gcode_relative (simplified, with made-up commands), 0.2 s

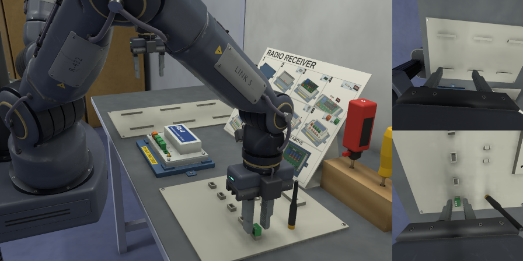R 400 -383 31, 0 0 -100, 100 0 0, 26. L 393 325 166, 0 0 -100, 100 -1 0, 72. Base. Camera 82 -869 443, 35 86 -37, 93 -37 0

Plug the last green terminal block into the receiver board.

T1 G91 G1 X-0.8 Y-0.2 Z-4.0
